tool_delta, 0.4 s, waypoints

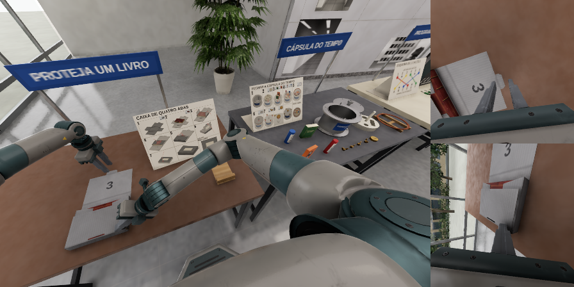R -379 641 137, -72 64 -26, 60 77 22, 0. L -566 641 418, 1 100 0, -15 0 99, 35. Base. Camera 688, 0 74 67, 100 0 0

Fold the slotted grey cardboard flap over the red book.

R500503502499500500501 L506537533497501479500 B500500500
